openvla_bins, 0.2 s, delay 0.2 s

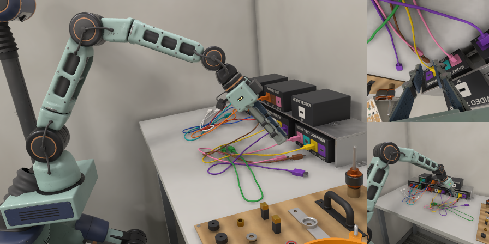R 268 35 957, 66 75 7, 30 -34 89, 28. Base. Camera 444, -14 -94 -32

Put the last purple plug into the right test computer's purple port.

129 142 104 131 153 137 52 128 128 128
